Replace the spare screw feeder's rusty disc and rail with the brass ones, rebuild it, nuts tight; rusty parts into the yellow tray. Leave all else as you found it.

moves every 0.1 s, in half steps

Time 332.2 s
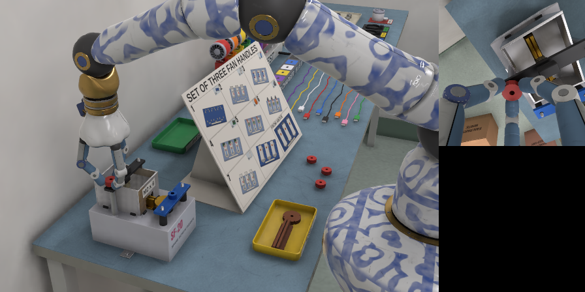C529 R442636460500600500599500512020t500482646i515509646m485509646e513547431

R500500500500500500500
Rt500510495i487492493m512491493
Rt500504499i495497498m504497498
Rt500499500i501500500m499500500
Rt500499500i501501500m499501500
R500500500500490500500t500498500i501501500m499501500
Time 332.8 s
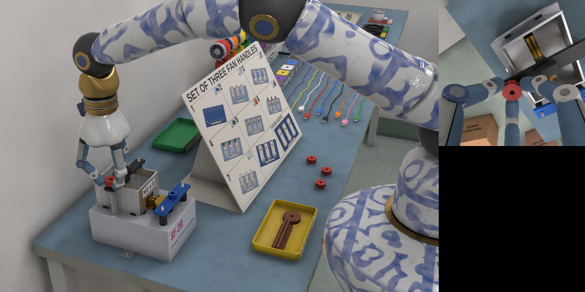C529 R442636460500600500599500513024t500481647i517510647m483510647e513547431

R502500501500450500500t500498500i501501500m498501500e505494516
R502500501498408499500t500497500i502501500
R502500501498384499500t500498500
R500498500500378500500
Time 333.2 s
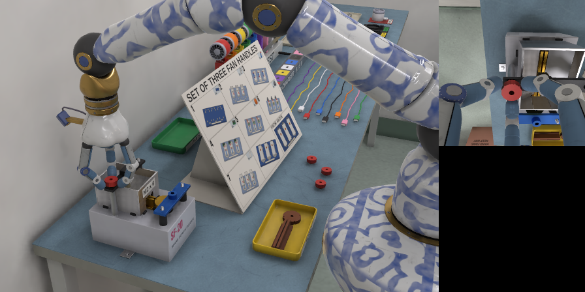C529 R442636460500600500571500571028t500478647i519511647m482511647e514546435

R500498500500378500500m499500500
R500500500499378497500
R500500500499378497500
R500500500498378499500t500499500m499500500
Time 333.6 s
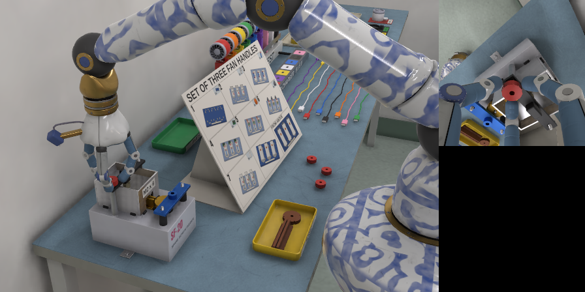C529 R442636460500600500491500600029t500478647i519511647m481511647e515545440

R500500500498376499500i501500500
R500500500498376499500
R500500500500378500500
R502500501500378500500
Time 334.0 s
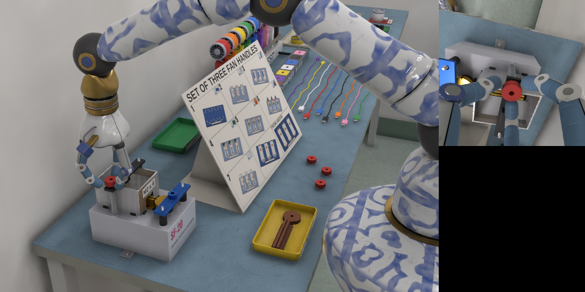C529 R442636460500600500417499556030t500477647i520511647m480511647e517545445

R502500501498378499500
R500500500498378499500
R500500500500378500500
R501500498501378498500
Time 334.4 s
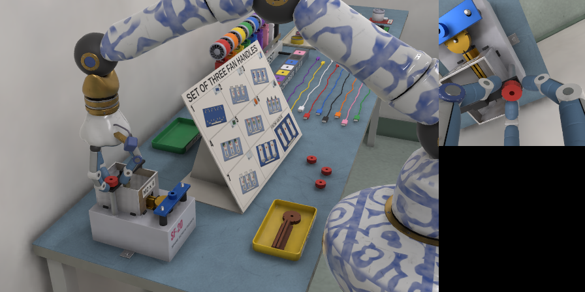C529 R442636461499600500404499472030t500477647i520511647m480511647e518545451

R500500500501378498500
R500500500498378499500
R500498500498376499500
R500500500500376500500e505512532
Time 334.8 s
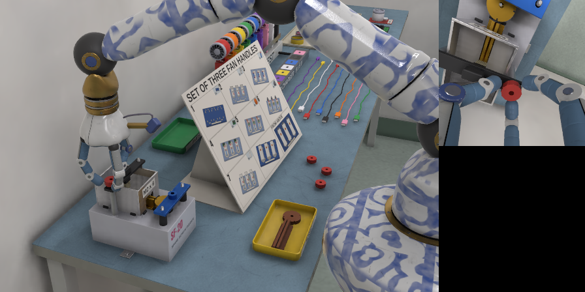C529 R442636461500600500461500408030t500477647i520511647m480511647e519547456

R500500500500378500500
R500500500500378500500
R502500501500378500500
R501500498500378500500
